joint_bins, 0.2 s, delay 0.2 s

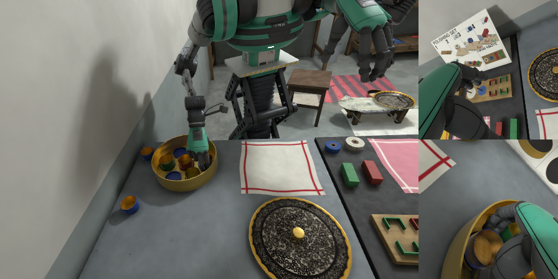R joints -39 20 22 128 19 -56 15, 295 -385 26, 0 -1 -100, 96 -29 0, 56, tips 14 7 125, 24 79 126, 6 76 125, -10 43 57, -22 41 51. L joints 87 7 -64 92 46 -105 68, 491 -74 385, 0 0 -100, -100 0 0, 96, tips 15 12 123, 21 -106 124, 4 -106 125, -13 -107 122, -28 -104 102. Torso joints 337. Base. Camera 838 -465 586, -75 15 -64, 29 95 -12

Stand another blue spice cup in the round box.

127 129 130 132 130 124 129 193 128 129 128 128 128 128 127 124 128 127 129 128 128 127 128 128 128 128 128 128 128 128 255 128 128 128 128 128 128 128 128 128 128 128 128 128 128 128 128 128 128 128
